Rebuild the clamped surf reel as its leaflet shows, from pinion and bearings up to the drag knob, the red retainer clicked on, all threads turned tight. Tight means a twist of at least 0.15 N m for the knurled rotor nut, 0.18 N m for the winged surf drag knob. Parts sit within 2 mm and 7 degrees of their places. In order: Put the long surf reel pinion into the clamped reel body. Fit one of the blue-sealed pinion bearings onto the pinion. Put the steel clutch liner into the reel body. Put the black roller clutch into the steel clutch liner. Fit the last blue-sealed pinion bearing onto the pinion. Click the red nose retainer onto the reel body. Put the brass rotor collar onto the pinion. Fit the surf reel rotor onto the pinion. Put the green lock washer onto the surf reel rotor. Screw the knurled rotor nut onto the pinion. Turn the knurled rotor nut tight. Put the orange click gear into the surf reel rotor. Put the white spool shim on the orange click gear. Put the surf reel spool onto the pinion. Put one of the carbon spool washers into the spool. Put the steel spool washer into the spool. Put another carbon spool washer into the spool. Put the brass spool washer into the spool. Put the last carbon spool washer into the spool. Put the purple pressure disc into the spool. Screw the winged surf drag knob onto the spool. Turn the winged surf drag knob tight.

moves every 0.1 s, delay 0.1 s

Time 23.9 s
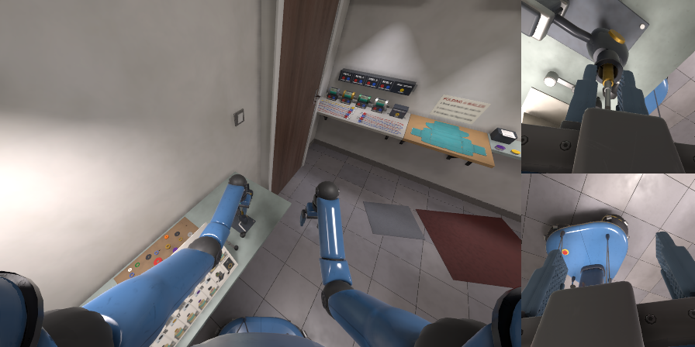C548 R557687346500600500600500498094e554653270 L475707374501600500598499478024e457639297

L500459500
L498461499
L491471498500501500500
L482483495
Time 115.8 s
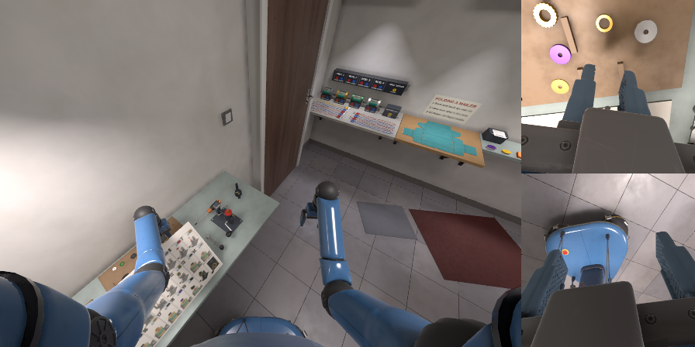C548 R557687346500600500600500498094e554653270 L379725346500600500583500555027e420646280

hold
B505506499
B511516499
B515522499
B513519500
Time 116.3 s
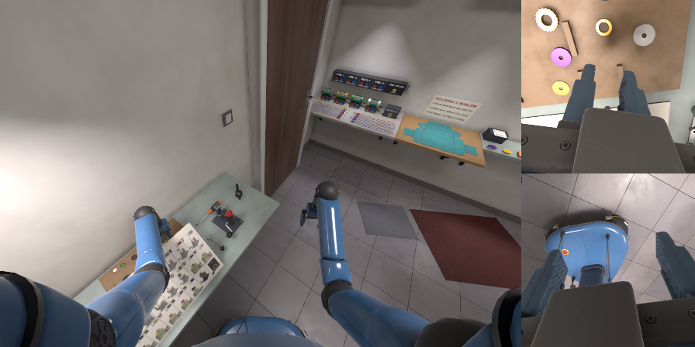C547 R556687347499600500600501498094e552653272 L378724347500600501583500555027e418646282

B507509500
hold
L506494496
hold
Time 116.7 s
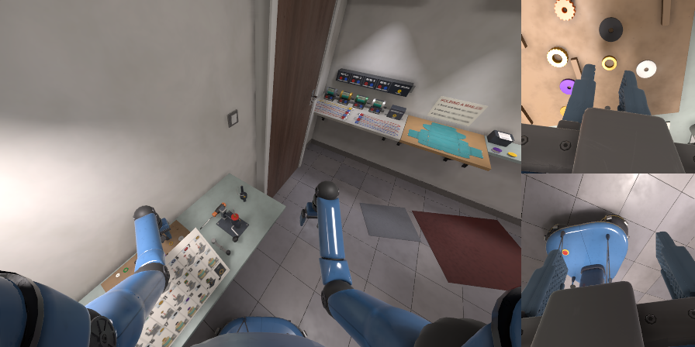C548 R559687345501600499600499498094e558653268 L381726345501600500583499555027e424646278

hold
hold
hold
hold
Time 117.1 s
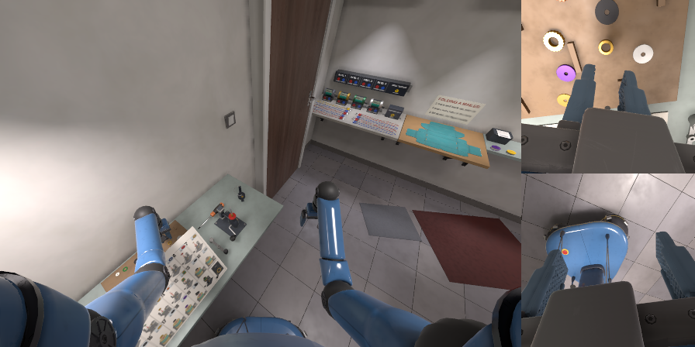C547 R557687347500600500600500498094e552653271 L378724347500600501583500555027e419646282

hold
hold
L503500498
L501506499
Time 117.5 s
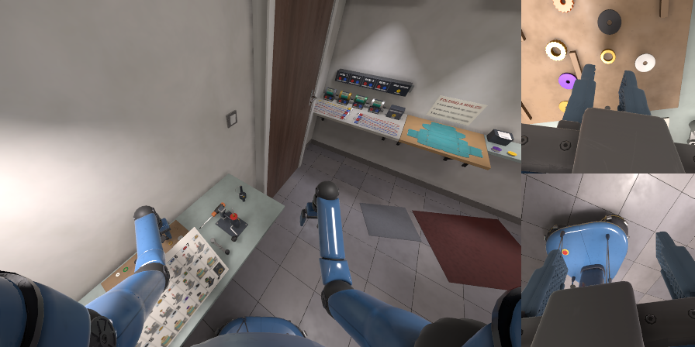C548 R558687346500600500600500498094e555653270 L380725346500600500583500555027e421646280

L499513500
L497516501
L498514501
L500509500
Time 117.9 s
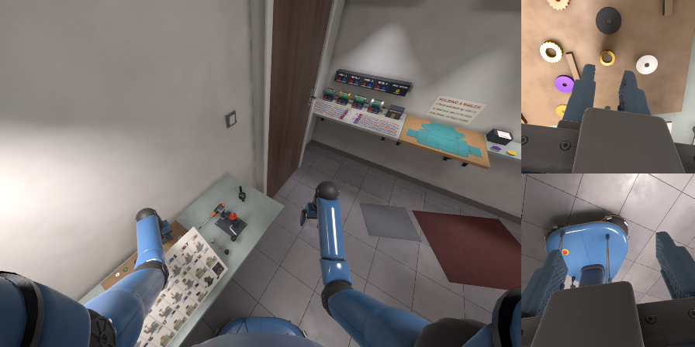C548 R557687346500600500600500498094e554653270 L379730346500600500583500555027e419645282

L501503499
hold
hold
hold
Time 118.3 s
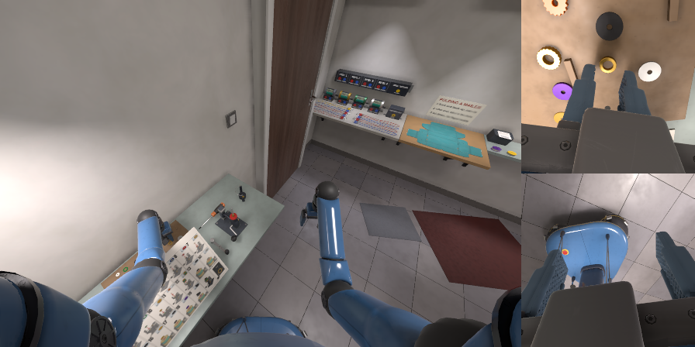C548 R557687346500600500600500498094e554653270 L379732346500600500583500555027e419644283

hold
hold
L499500500
L498500500
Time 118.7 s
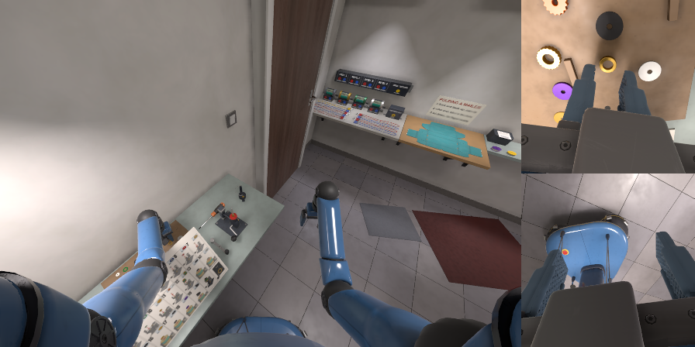C548 R557687346500600500600500498094e554653270 L379732346500600500583500555027e419644283

hold
hold
hold
L500504500
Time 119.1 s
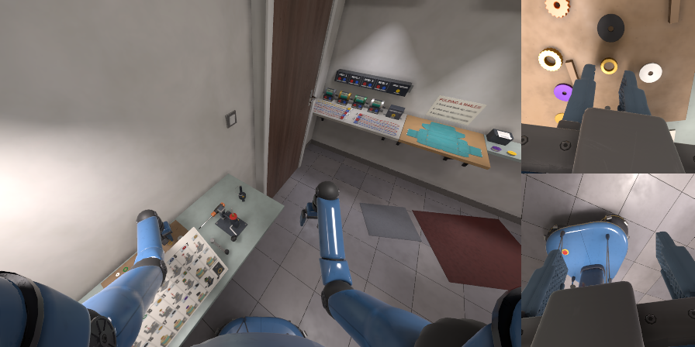C548 R557687346500600500600500498094e554653270 L378732346500600500583500555027e418644283

L500508500
L500512500
L500515500
L500512500
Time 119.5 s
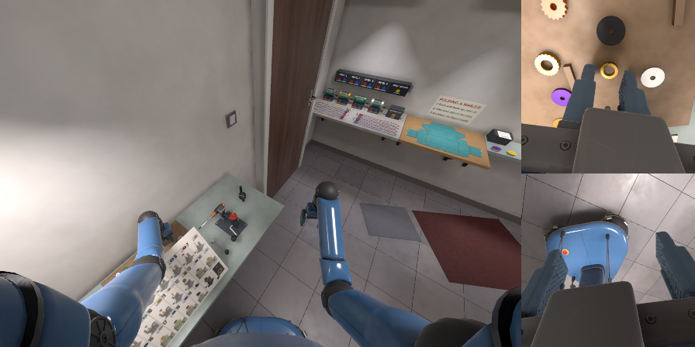C548 R557687346500600500600500498094e554653270 L378736346500600500583500555027e417642285

L500507500
L500503500
hold
hold
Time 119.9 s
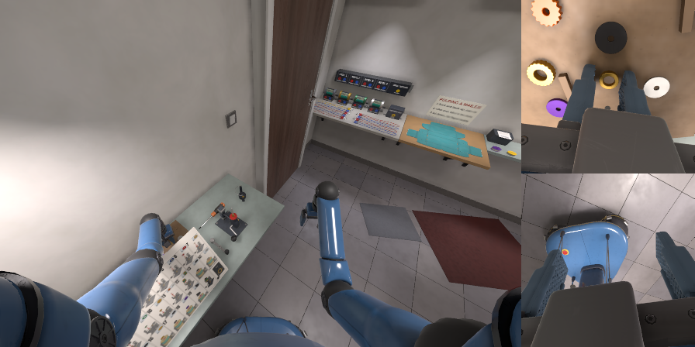C548 R557687346500600500600500498094e554653270 L378740346500600500583500555027e415640288

hold
hold
L500500500500500500484
hold
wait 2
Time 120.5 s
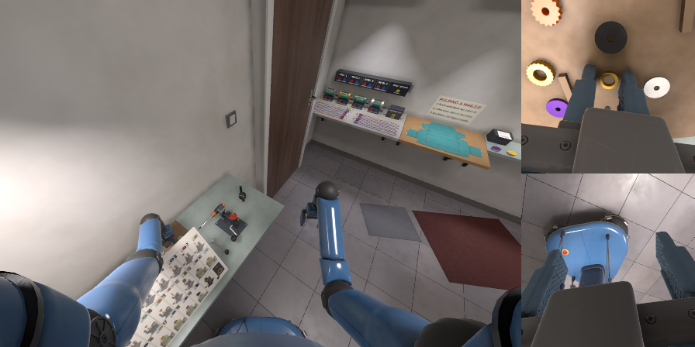C548 R557687346500600500600500498094e554653270 L378740346500600500583500555020e415640288

hold
hold
L500500500500500500492
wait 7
L501499499
hold
hold
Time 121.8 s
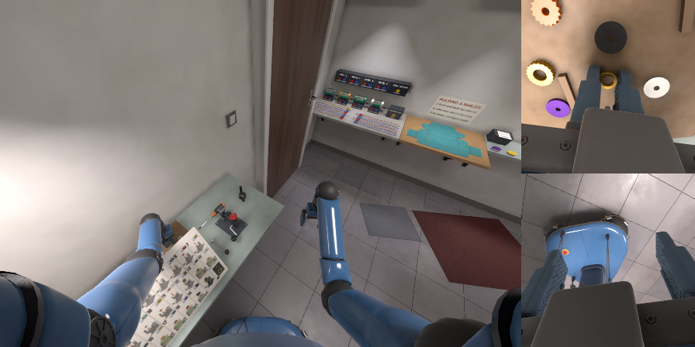C548 R557687346500600500600500498094e554653270 L379740346500600500583500555018e415640288

hold
L500494500
L501487501
L504477503
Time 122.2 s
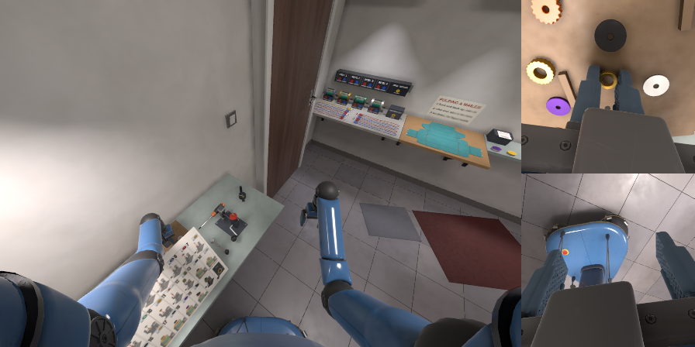C548 R557687346500600500600500498094e554653270 L379739346500600500583500555018e416641287

L509468507500502500500
L520462515500506500500
L531460524499510500500
L539463529499513500500
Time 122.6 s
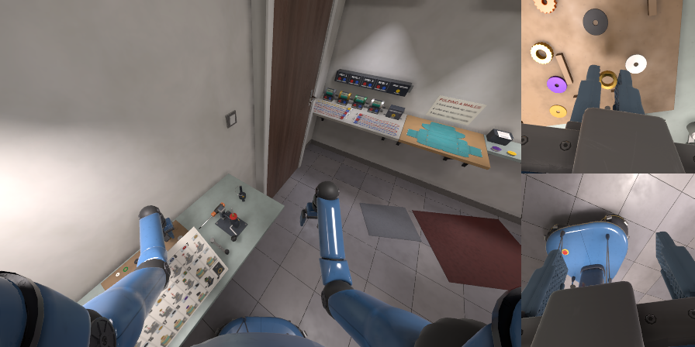C548 R557687346500600500600500498094e554653270 L383726350500600501585500552018e422645283

L543465531500515500500
L546466528500516499500
L547466523500516499500
L549467517500516500500
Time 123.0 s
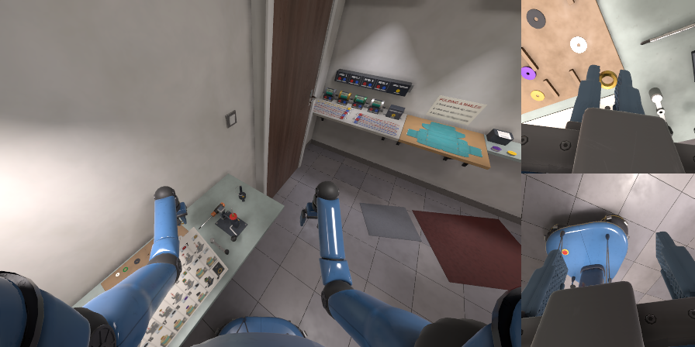C548 R557687346500600500600500498094e554653270 L402710362500600500595500532018e429645287

L552467512500516500500
L554467507500515499500
L554468504500515499500
L555472502500515500500
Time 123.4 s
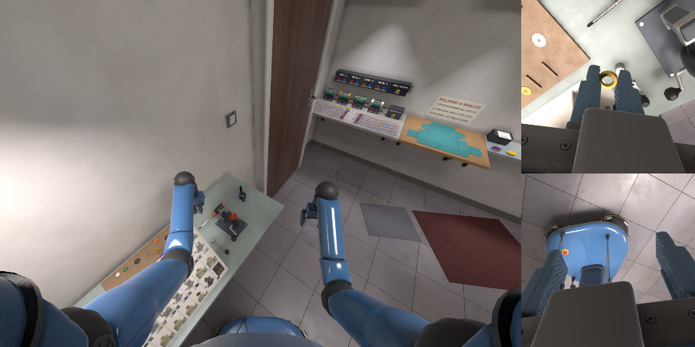C548 R557687346500600500600500498094e554653270 L425695368500600500600500508018e437644290

L557476501500514500500
L556484501499510499500
L551494501499505499500
L540503501500502500500
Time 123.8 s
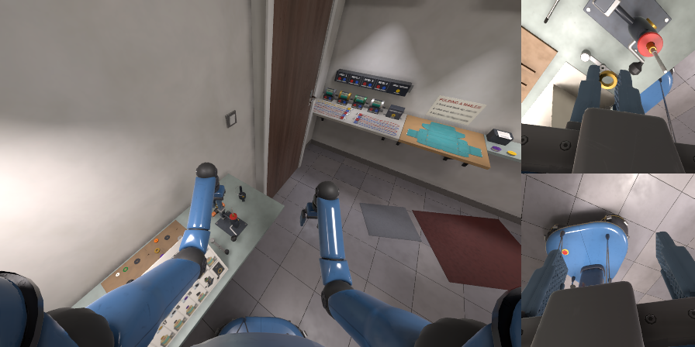C548 R557687346500600500600500498094e554653270 L450684369500600500599500488018e447644291

L528510501
L515519500
L504528500
L499533500
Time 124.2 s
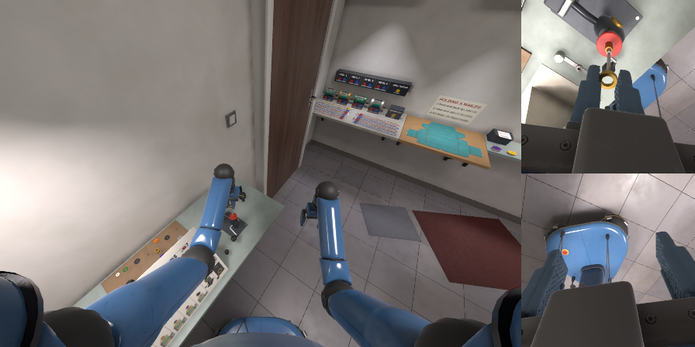C548 R557687346500600500600500498094e554653270 L463689369499600500599501486018e452643291

L499533500
L500524499
L500513499
L500505500
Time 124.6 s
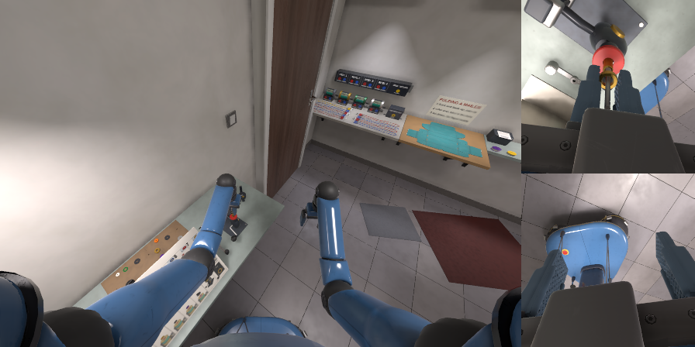C548 R557687346500600500600500498094e554653270 L463702369500600500599500486018e452644290

hold
hold
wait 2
L500500500
L500501500
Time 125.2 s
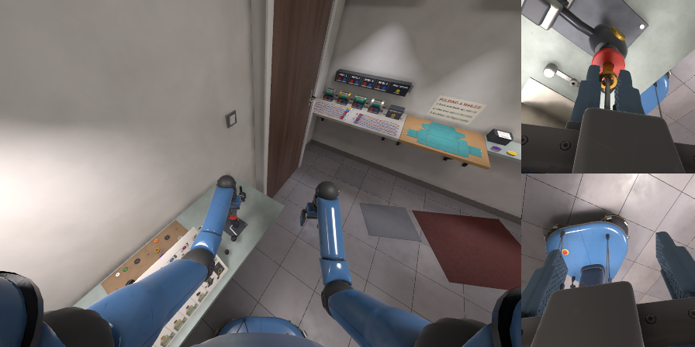C548 R557687346500600500600500498094e554653270 L463704369500600500599500486018e452644290

L500502500
L500503500
L500504500
L500505500
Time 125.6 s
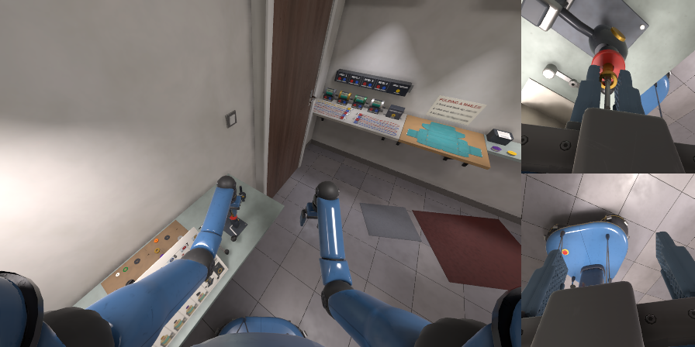C548 R557687346500600500600500498094e554653270 L463705369500600500599500486018e452644290

L500504500
L500504499
L500504500
L500505500
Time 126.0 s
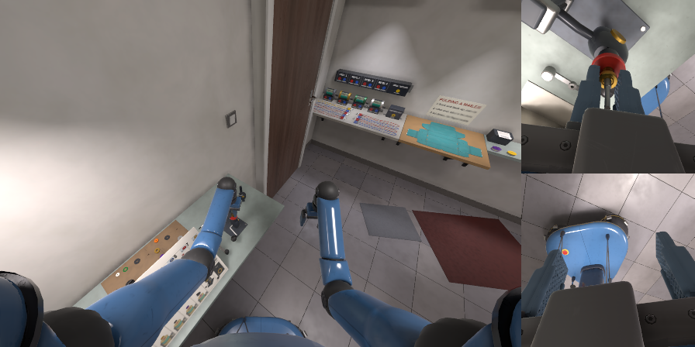C548 R557687346500600500600500498094e554653270 L463707369500600500599500486018e452644290

L500504500
L500504499
L500503499
hold
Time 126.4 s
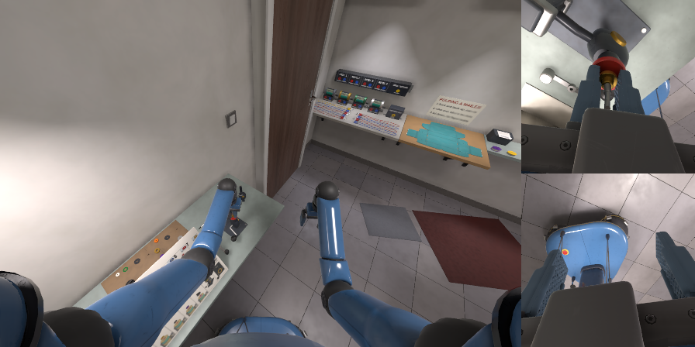C548 R557687346500600500600500498094e554653270 L463709369500600500599500486018e452644291

hold
hold
L500500500500500500510
hold
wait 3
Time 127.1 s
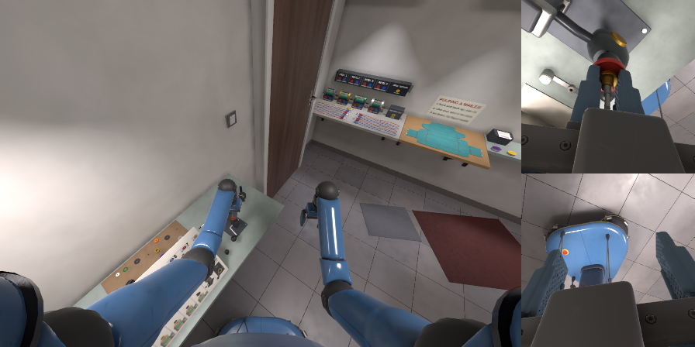C548 R557687346500600500600500498094e554653270 L463709369500600500599500486024e452644291

hold
hold
hold
L500494499500500500540
L500488499500502500540
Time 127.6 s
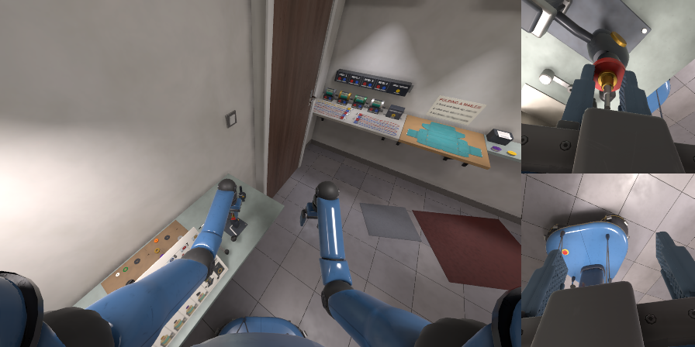C548 R557687346500600500600500498094e554653270 L463709369500600500599500486028e452644291

L500480500500509500540
L500474500500518500540
L500474500500529500540
L500477500500537500540
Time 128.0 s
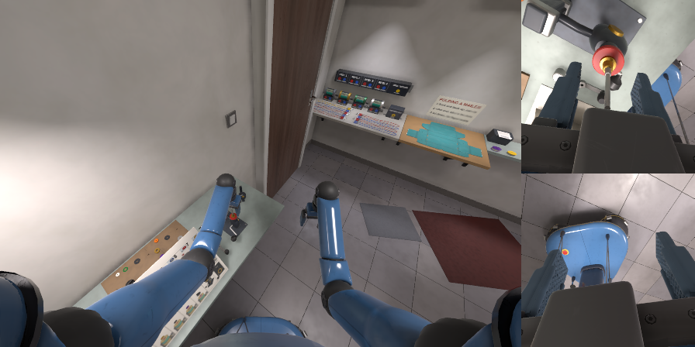C548 R557687346500600500600500498094e554653270 L463700369500600500594500466061e452644290

L500477500500541500500
L500477500500541500500
L500477500499541500500
L500478500499539500500
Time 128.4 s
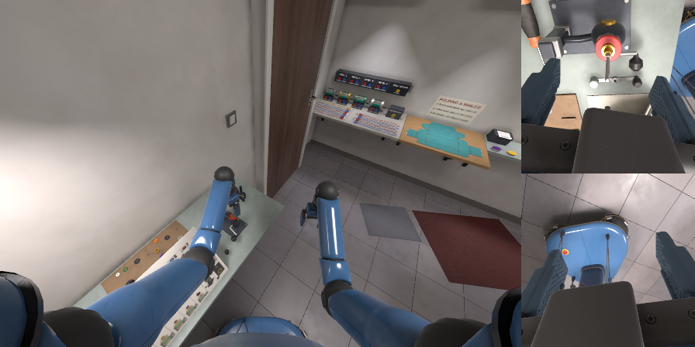C548 R557687346500600500600500498094e554653270 L463689369500600501557500418094e452644291

L500482500500528500500
L500486500500515500500
L500492500500506500500
hold
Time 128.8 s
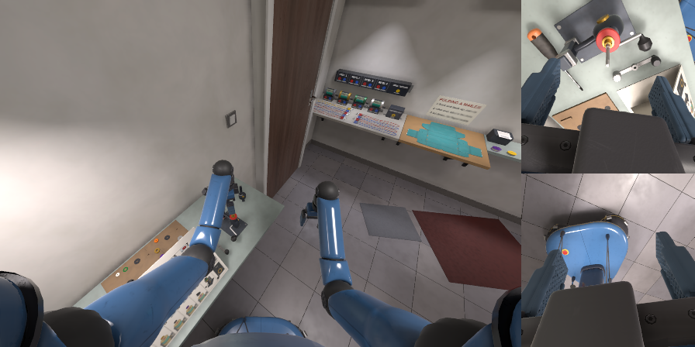C548 R557687346500600500600500498094e554653270 L463682370500600500524500403094e452643293

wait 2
B502500500
B506500500
B511500500
B516500501
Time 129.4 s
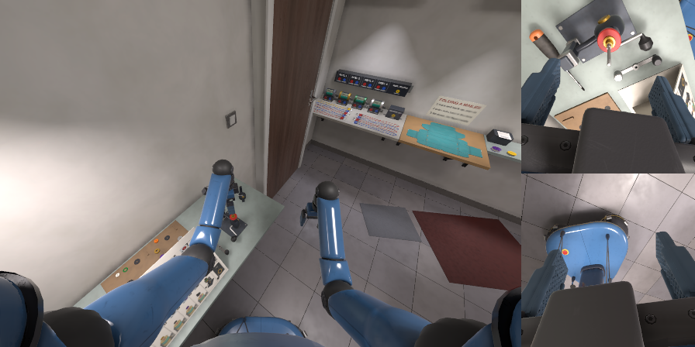C547 R557686346500600500600500498094e554653271 L463682370500600500523500403094e452643294

B520499501
B523499500
B525499500
B527499500
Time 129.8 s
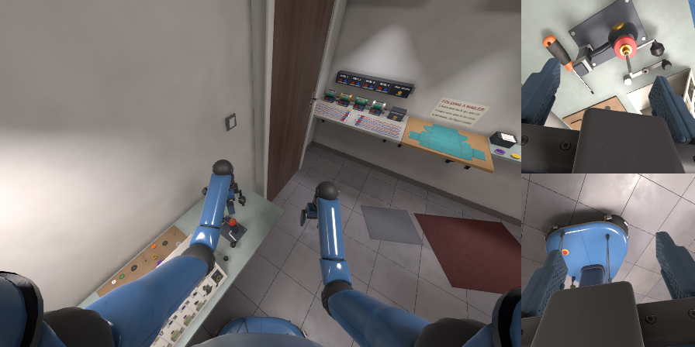C548 R557687346500600500600500498094e554653270 L463682370500600500524500403094e452642293

B530499500
B532499500
B532499501
B532499501
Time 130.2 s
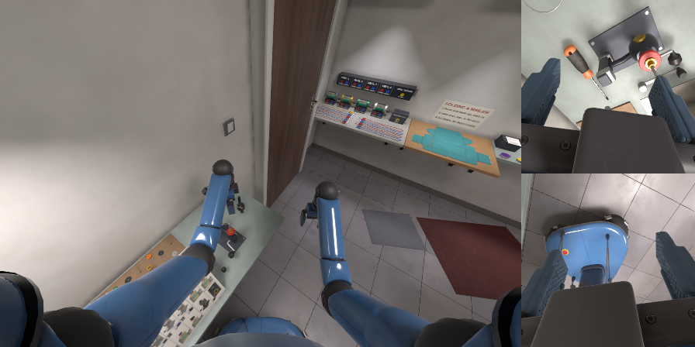C547 R557686346500600500600500498094e554653271 L463682370500600500524500403094e452643293

B532499500
B532498500
B530498501
B528499501
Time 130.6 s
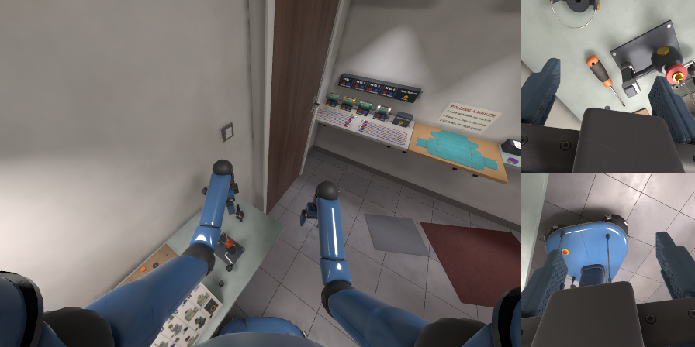C548 R557687346500600500600500498094e554653270 L463682369500600500524500403094e452642292

B525499500
B522499500
B519500500
B515500500
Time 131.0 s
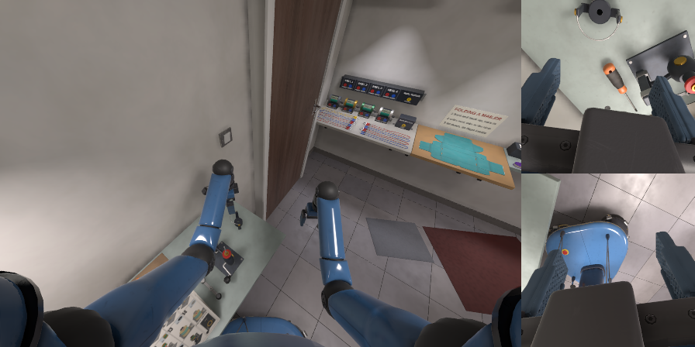C548 R557687346500600500600500498094e554653270 L463682369500600500524500403094e452642292

B510500500
B506499500
hold
hold
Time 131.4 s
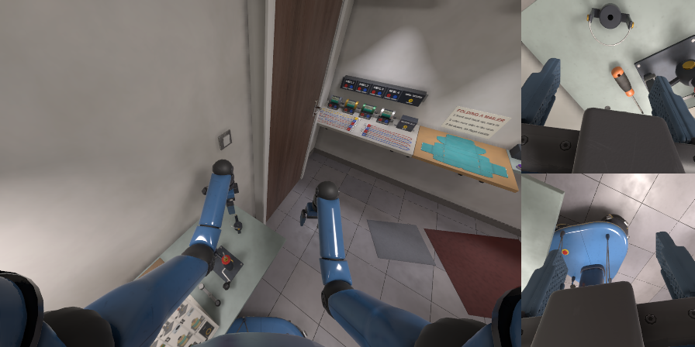C548 R557687346500600500600500498094e554653270 L463682369500600500524500403094e452642292

hold
hold
hold
hold
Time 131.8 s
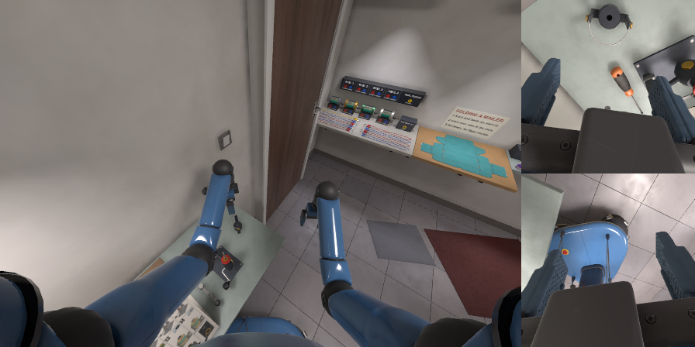C548 R557687346500600500600500498094e554653271 L463682370500600500524500403094e452642293

hold
hold
hold
L500500499
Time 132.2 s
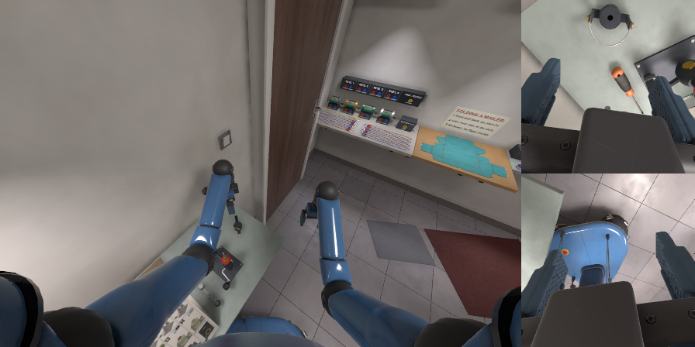C548 R557687346500600500600500498094e554653270 L463682369500600500524500403094e452642292

L500505500
L501513500
L503525500
L504536500
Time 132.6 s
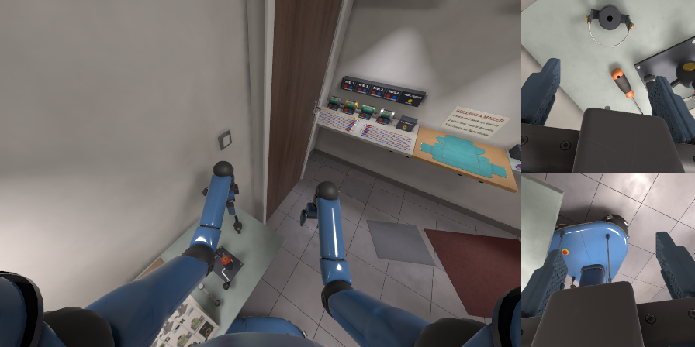C548 R557687346500600500600500498094e554653270 L463685370500600500524500403094e452643292

L505547501
L506553501
L505549500
L504540500
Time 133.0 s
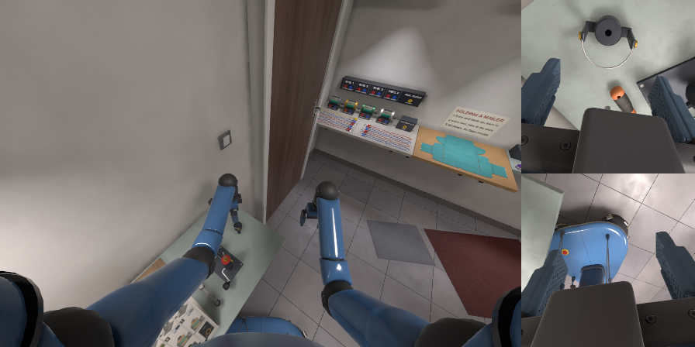C548 R557687346500600500600500498094e554653270 L466705370500600499523499403094e453643291

L503528500
L502516500
L501507500
hold
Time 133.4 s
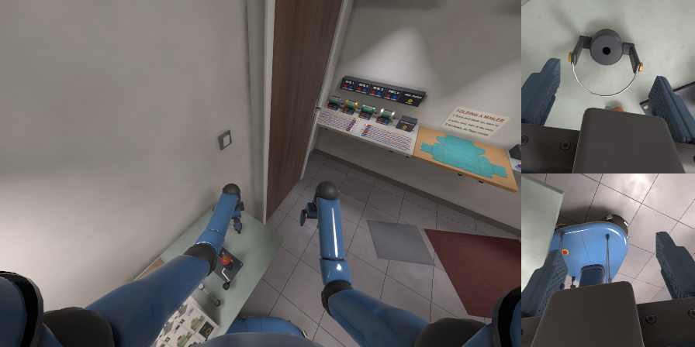C548 R557687346500600500600500498094e554653270 L467718370500600500524500403094e454642293

hold
L499505500
L498513501
L499522501500499500500
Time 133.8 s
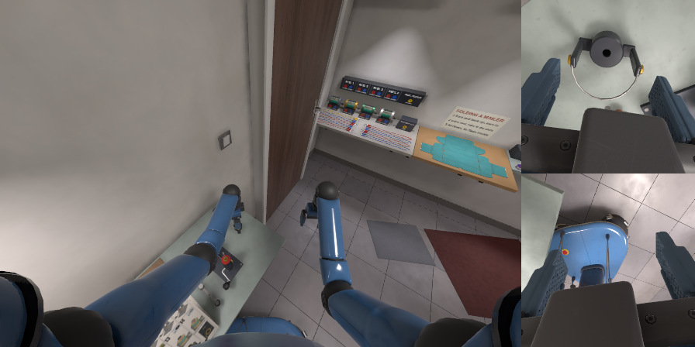C548 R557687346500600500600500498094e554653270 L467720370500600500524500403094e454642294

L500527501500498500500
L500522500500498500500
L500512501
L500505500
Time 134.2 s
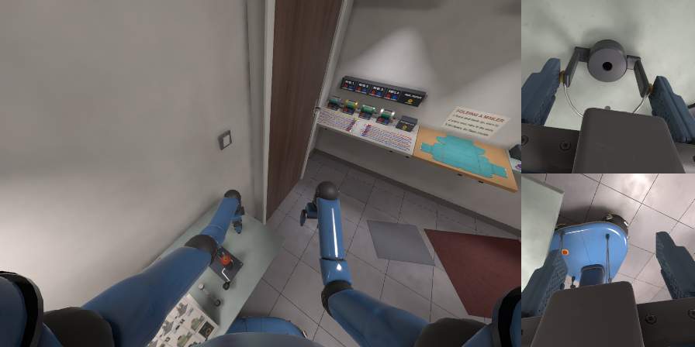C548 R557687346500600500600500498094e554653270 L467730370500600500526499403094e454638299

hold
hold
hold
L500500500500500500476
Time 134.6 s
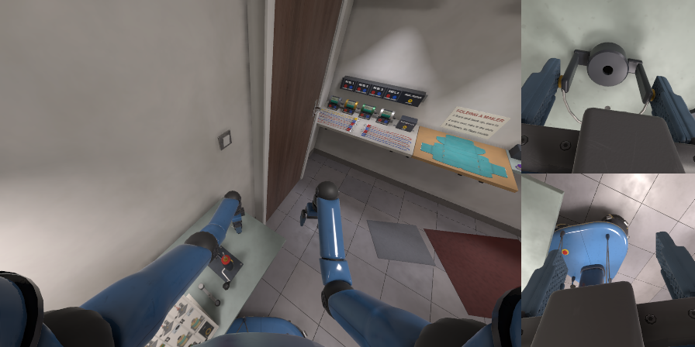C548 R557687346500600500600500498094e554653270 L467731370500600500526500403094e455637300

hold
hold
hold
hold
hold
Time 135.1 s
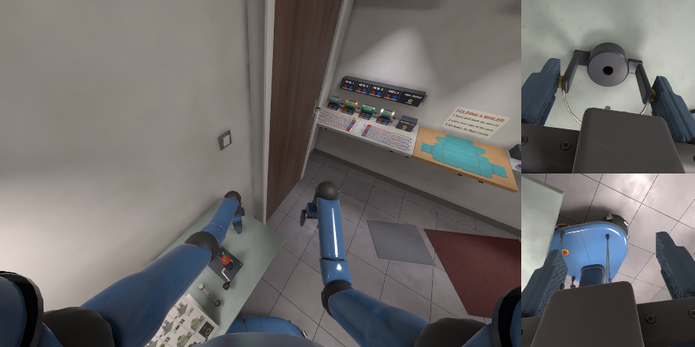C548 R557687346500600500600500498094e554653270 L467731370500600500526500403094e455637300

hold
hold
hold
hold
L500494500
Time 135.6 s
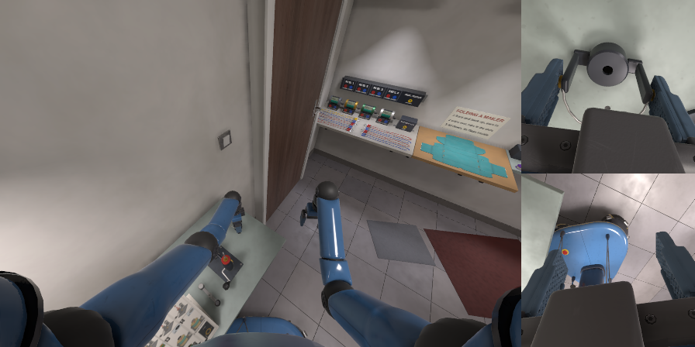C548 R557687346500600500600500498094e554653270 L467731370500600500526500403089e455637300

L500486500
L500473499
L499462500500497500500
L497457501500484500500
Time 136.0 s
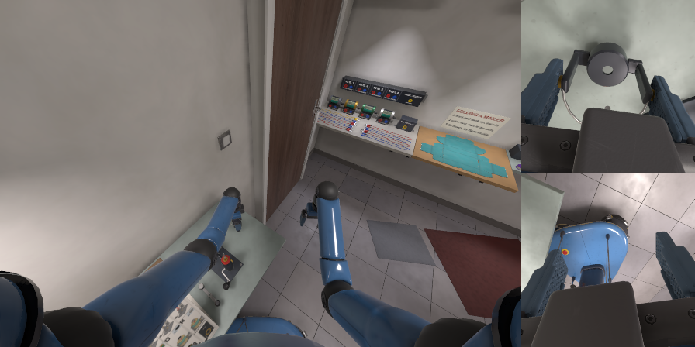C548 R557687346500600500600500498094e554653270 L467723370500600500526500404089e454640296

L496457503500469500500
L494460504499458500500
L492462506499452500500
L491463507500450500500
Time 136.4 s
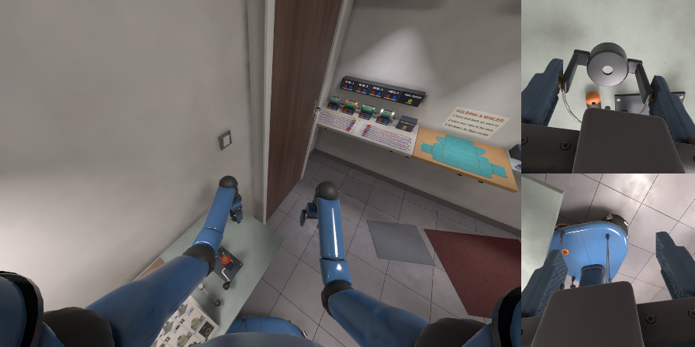C548 R557687346500600500600500498094e554653270 L464704372500600500571500429089e453643293

L491464507500450500500
L490465507499452500500
L490467506499457500500
L493475505500472500500
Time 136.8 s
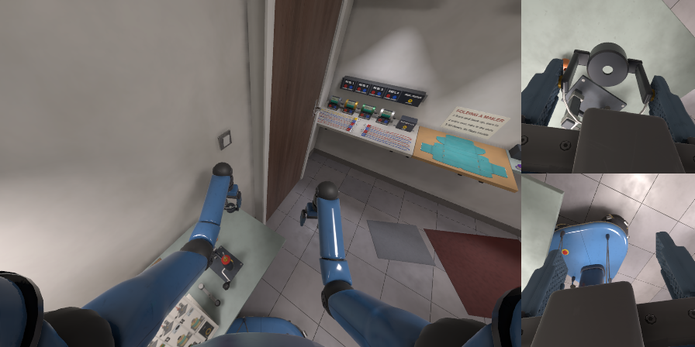C548 R557687346500600500600500498094e554653270 L460688375500600500600500496089e451640296

L496484504500488500500
L498492502500496500500
hold
hold
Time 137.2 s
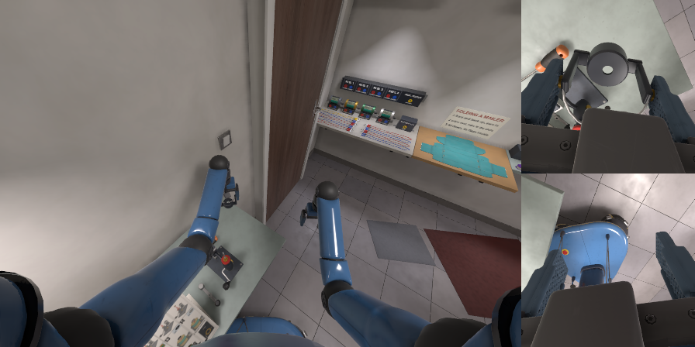C548 R557687346500600500600500498094e554653270 L458682376500600500599500515089e450638298

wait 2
B497501500
B489503500
B478507500
B466511500
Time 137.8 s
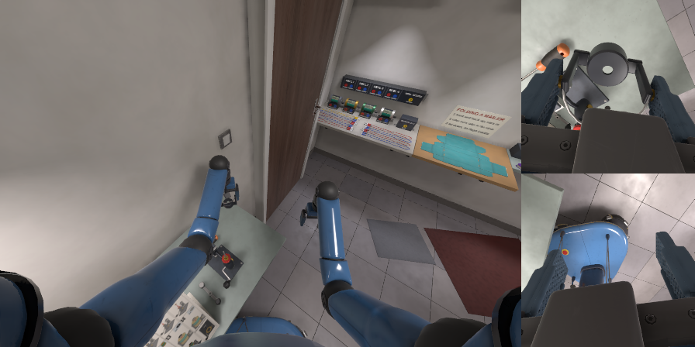C548 R557687345500600499600500498094e554653269 L458683375500600499599500515089e450638297

B456514500
B449516501
B444518501
B441519500
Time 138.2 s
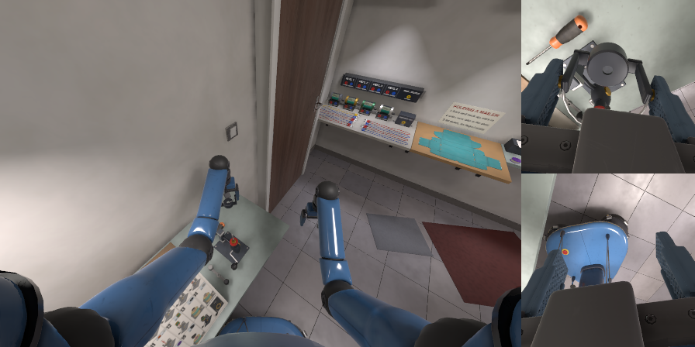C548 R557687346500600500600500498094e555653274 L458683376500600500599500515089e452639302

B442519500
B444518500
B447517500
B454515501
